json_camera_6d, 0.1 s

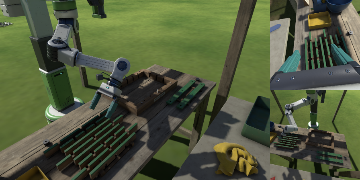R -156 94 806, -43 90 -11, -79 -31 53, 94. Base. Camera 748, -2 -85 -53
{"arm": {"position": [-0.156, 0.094, 0.806], "rotation": [-0.441, -0.314, -0.841, -0.790, -0.310, 0.529], "gripper": 0.094}, "base": [0.000, 0.000, 0.000]}

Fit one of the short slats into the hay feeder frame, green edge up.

{"arm": {"position": [-0.156, 0.101, 0.810], "rotation": [-0.440, -0.314, -0.841, -0.790, -0.310, 0.529], "gripper": 0.094}, "base": [0.000, 0.000, 0.000]}
